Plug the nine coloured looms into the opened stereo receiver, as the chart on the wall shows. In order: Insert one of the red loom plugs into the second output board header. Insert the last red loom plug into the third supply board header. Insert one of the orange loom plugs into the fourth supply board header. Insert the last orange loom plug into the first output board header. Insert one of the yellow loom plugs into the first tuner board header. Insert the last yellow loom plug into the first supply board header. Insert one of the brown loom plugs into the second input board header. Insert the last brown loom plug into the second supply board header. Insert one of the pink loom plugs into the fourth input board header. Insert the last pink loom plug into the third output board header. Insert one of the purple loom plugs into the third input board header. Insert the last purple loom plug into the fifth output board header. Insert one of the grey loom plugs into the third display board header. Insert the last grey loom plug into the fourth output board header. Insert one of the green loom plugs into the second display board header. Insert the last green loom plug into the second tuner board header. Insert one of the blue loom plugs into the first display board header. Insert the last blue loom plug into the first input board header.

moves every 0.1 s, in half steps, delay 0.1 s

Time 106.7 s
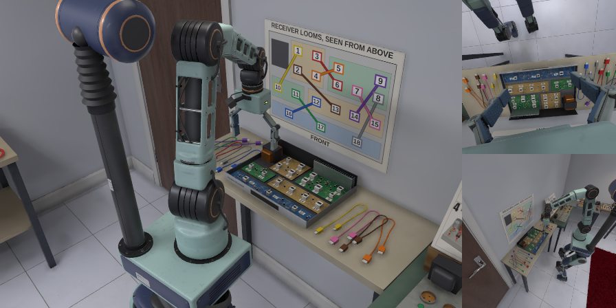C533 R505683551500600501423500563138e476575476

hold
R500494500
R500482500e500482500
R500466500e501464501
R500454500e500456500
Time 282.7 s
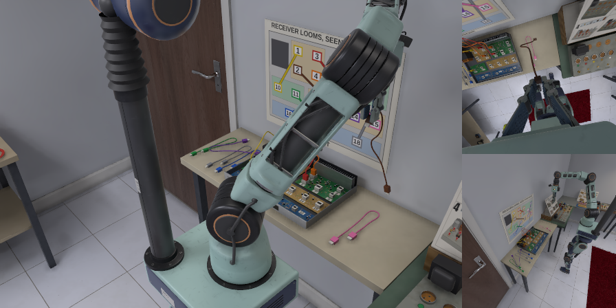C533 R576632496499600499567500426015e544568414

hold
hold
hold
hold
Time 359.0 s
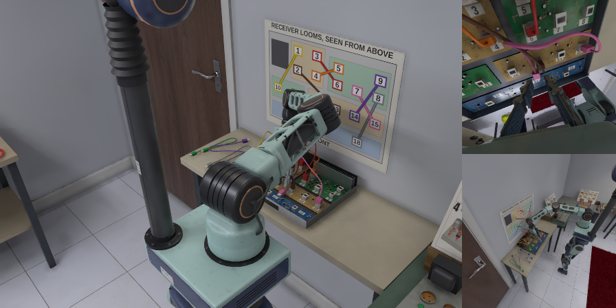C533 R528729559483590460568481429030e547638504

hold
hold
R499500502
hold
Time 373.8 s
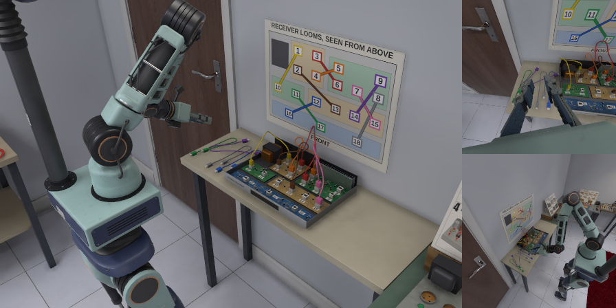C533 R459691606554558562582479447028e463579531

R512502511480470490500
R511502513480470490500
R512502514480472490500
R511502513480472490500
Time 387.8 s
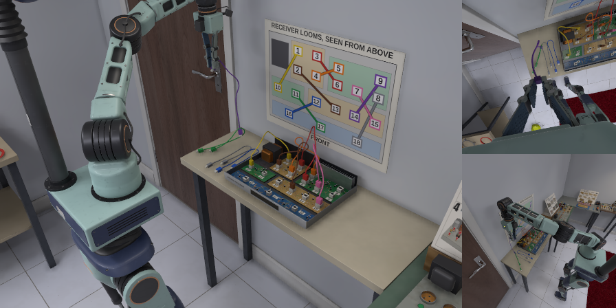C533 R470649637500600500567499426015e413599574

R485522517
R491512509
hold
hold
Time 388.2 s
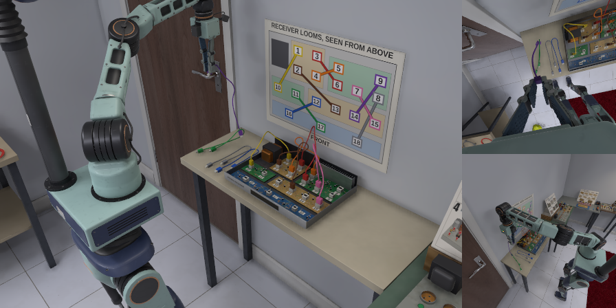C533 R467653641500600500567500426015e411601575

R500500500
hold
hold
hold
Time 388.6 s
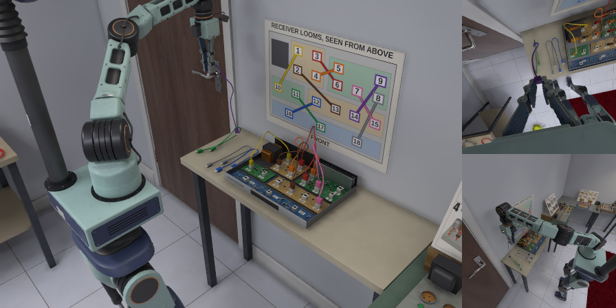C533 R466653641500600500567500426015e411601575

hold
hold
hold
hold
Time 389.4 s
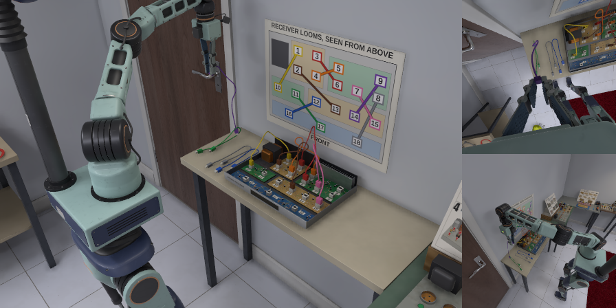C533 R469656642500600500567500426015e414603576

R524530508
R526528502
R526528492
R525526483
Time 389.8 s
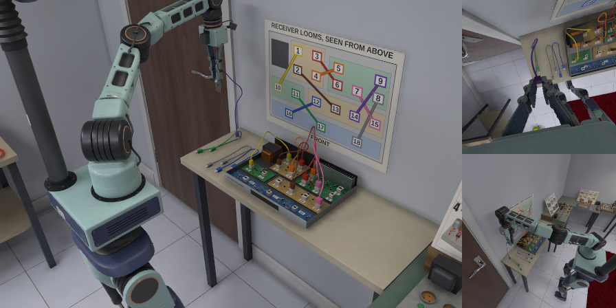C533 R474663644500600500567500426015e419607577

R523524479e489510505
R524522478
R524524478
R524524478
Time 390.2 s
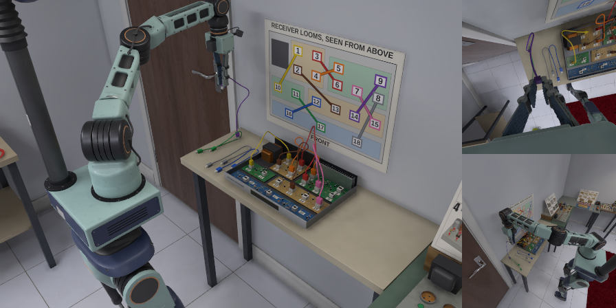C533 R479668640500600501567501426015e418609578

R521522478
R517518483498500499500
R510510490
hold
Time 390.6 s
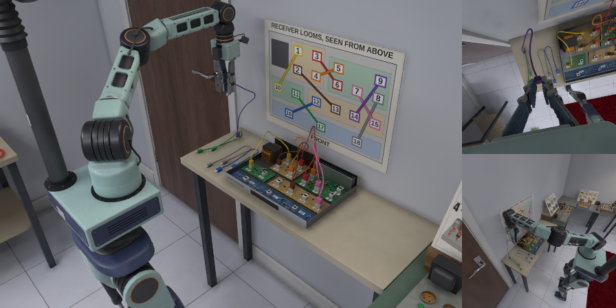C533 R484673635500600500567500426015e418610578

hold
hold
hold
hold
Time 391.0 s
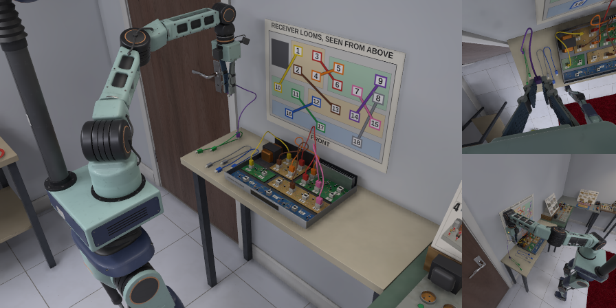C533 R484673635500600500567500426015e418610579

R486498512504492501500
R472496524509482504500
R464496533511476505500
R462496535511474505500
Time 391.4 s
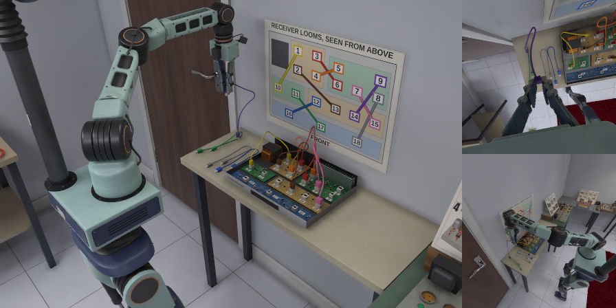C533 R481673638499600503572503430015e416609578

R460494538512472507500
R457494538512472507500
R460494535511472508500
R461494533511474508500
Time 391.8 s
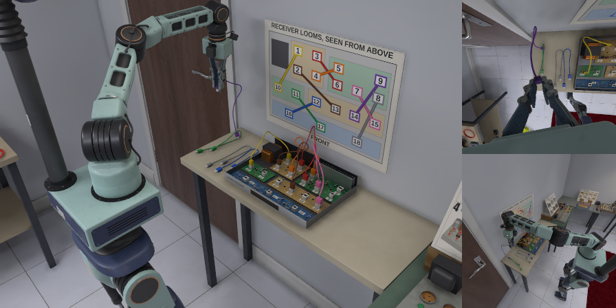C533 R473672645493599511584512447015e415607578

R468486526509482504500
R477478518506488502500
R486472509503494502500
R492472504
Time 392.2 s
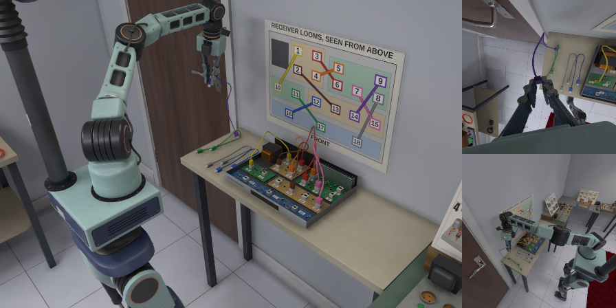C533 R465669651487598515590518461015e415605577

R496474502
R496474502
R494472501500498500500
R494470498
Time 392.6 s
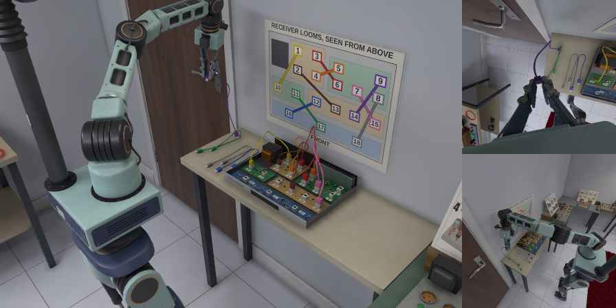C533 R464663652486598516590519462015e416603576

R492466494500500500500
R491462489
R489460485
R487460483
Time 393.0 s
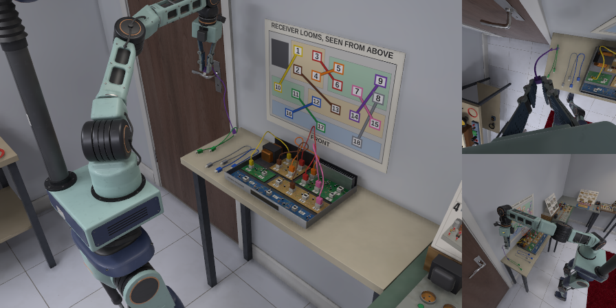C533 R462656651486598516591519462015e415600574

R489464485
R491470486
R495482494
hold
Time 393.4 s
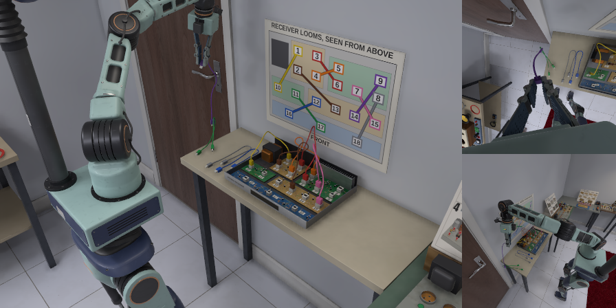C533 R460648647486598516591519462015e413595572

hold
hold
hold
hold
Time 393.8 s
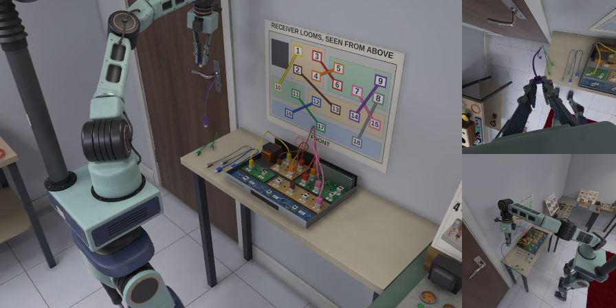C533 R460647647486598516591519462015e413595572

hold
hold
hold
hold
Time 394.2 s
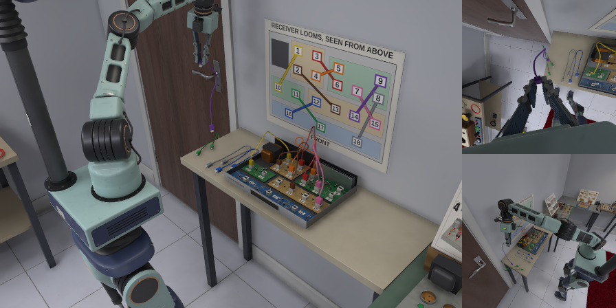C533 R460647647486598516591519462015e413595572

hold
hold
hold
hold
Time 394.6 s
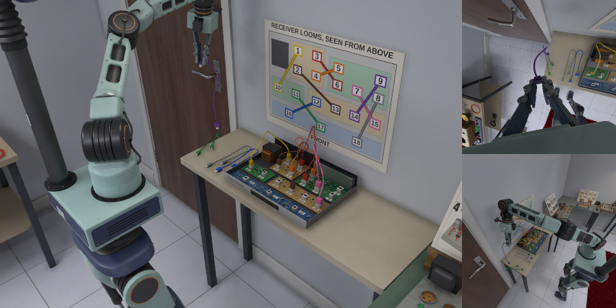C533 R460647647486598516591519462015e413595572

hold
hold
hold
hold
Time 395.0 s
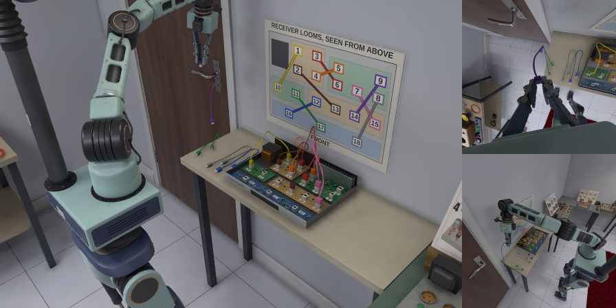C533 R460647647486598516591519462015e413595572

hold
hold
hold
hold
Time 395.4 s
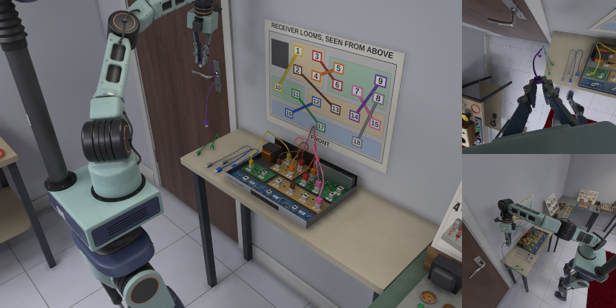C533 R460647647486598516591519462015e413595572

hold
hold
hold
hold
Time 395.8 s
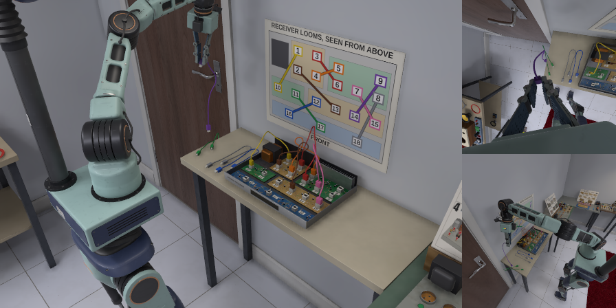C533 R460647647486598516591519462015e413595572

hold
hold
hold
hold
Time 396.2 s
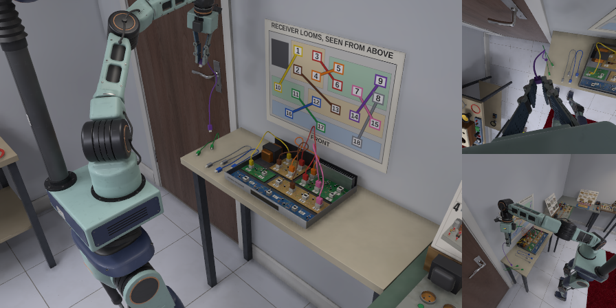C533 R460647647486598516591519462015e413595572

hold
hold
hold
hold
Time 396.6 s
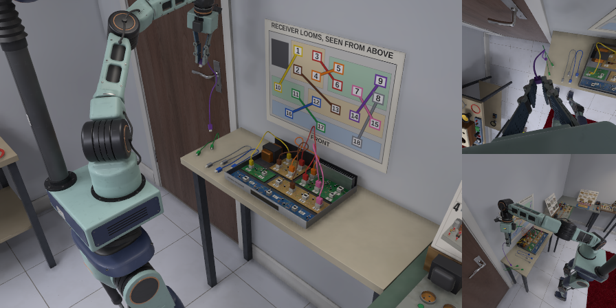C533 R460647647486598516591519462015e413595572

hold
hold
hold
hold
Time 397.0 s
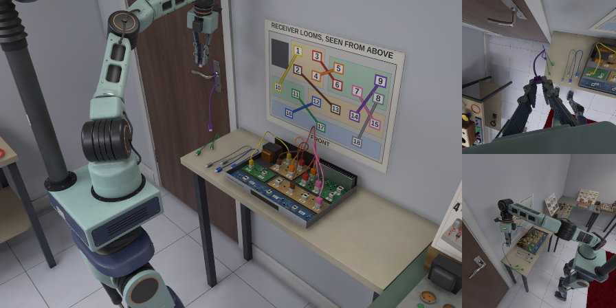C533 R460647647486598516591519462015e413595572

hold
hold
hold
hold
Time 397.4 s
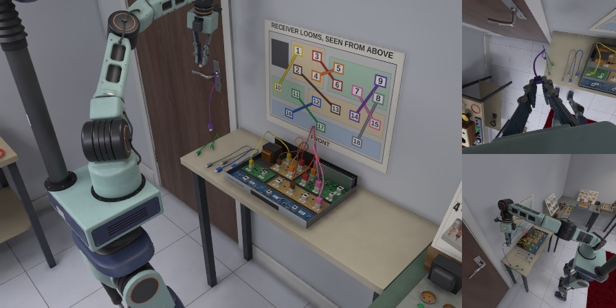C533 R460647647486598516591519462015e413595572

hold
hold
hold
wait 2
R500496497
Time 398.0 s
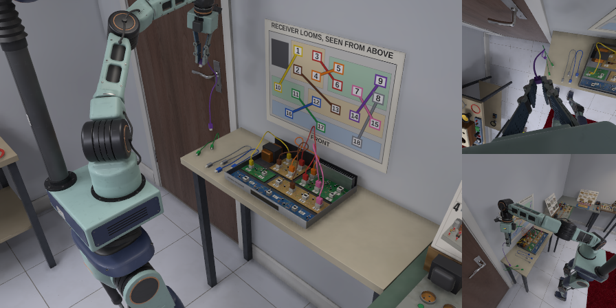C533 R460647647486598516591519462015e413595572

R496478492
R492456487
R490446480498502499500
R490448470497506498500
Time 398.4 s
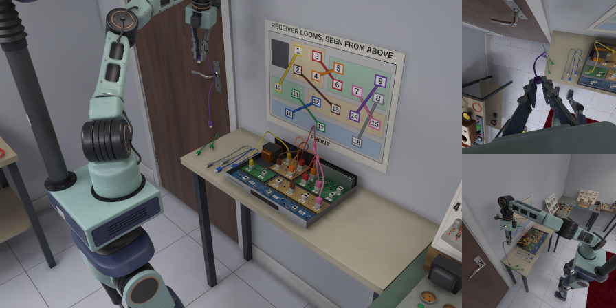C533 R459641645486598516591519462015e412593570

R488462449494514498500e457474484
R486474431491522496500e436474479
R484484419488528493500
R485490412483528493500
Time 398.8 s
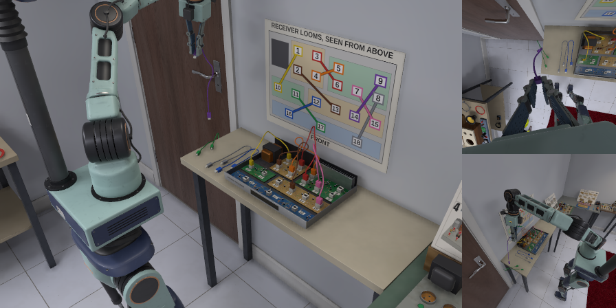C533 R456633633491599513586515450015e404586566

R490492411485528494500
R499494410486528492500
R509494405488524493500
R521494404488520496500
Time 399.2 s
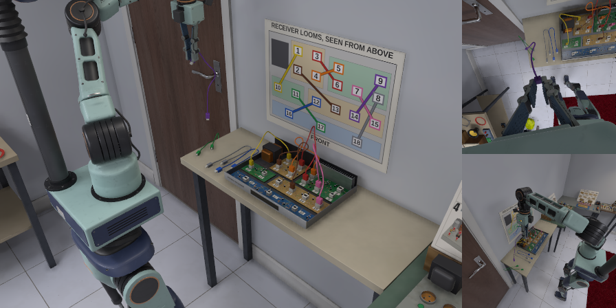C533 R455631614498600505574505433015e390582559

R537496408490514497500e489490487
R550498410492510497500e501490491
R559500412e517486490
R564500415e527482490
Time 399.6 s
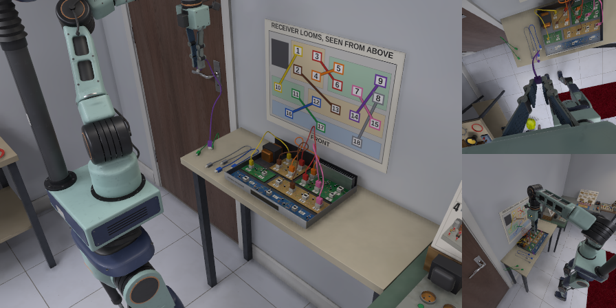C533 R464631594500600501567501426015e387578555

R567500418e534482490
R569500419
R567500418
R566498419
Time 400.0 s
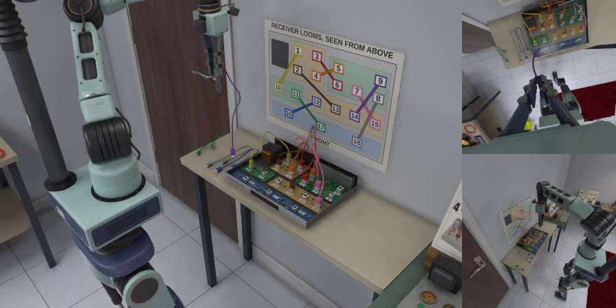C533 R478631576500600501567501426015e394574553

R566500419
R567500418
R566500419
R565500421
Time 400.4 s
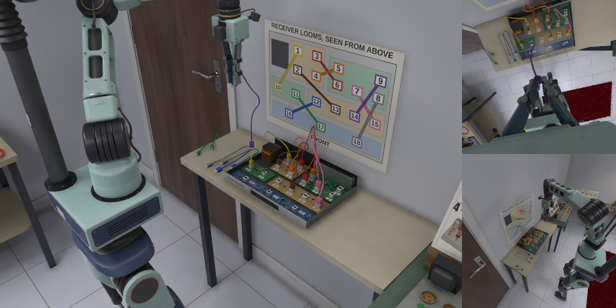C533 R493631558500600501567501426015e405570549

R564500423
R558500431e553498492
R544498446
R529498464
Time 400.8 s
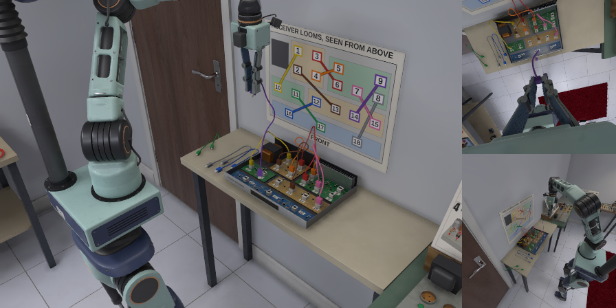C533 R506631543500600501567501426015e418568546

R513500482
hold
hold
hold
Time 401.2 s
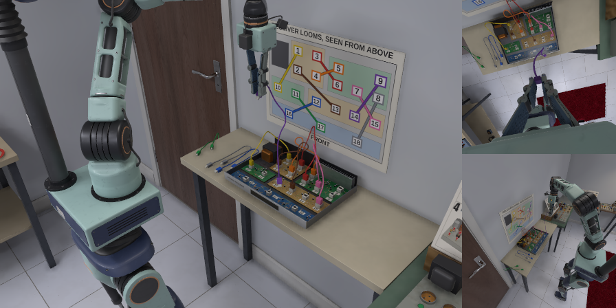C533 R509631539500600500567500426015e422568545

hold
hold
hold
hold
